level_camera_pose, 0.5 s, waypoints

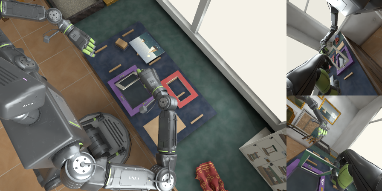R -22 887 385, -32 80 50, -40 -60 69, 0, tips 17 36 106, 19 53 108, 6 45 63, -10 43 56, -22 42 51. L -263 874 509, 45 89 -4, -58 33 74, 30, tips 16 -16 107, 16 -78 108, 6 -44 74, -10 -40 66, -21 -39 59. Base. Camera 1042, -1 95 31, 100 1 0
R494722346468580550460440569000t500500500i500500500m500500500r500500500l500500500 L434719377545589496442533574030t500500500i500500500m500500500r500500500l500500500 B500500500

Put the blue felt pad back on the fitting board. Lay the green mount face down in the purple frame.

R498730341482588544451453573012t500493500i499510500m500500506r500498506l500499504 L434718377545589497442532575030t499500499i500501500m500500499l501500499
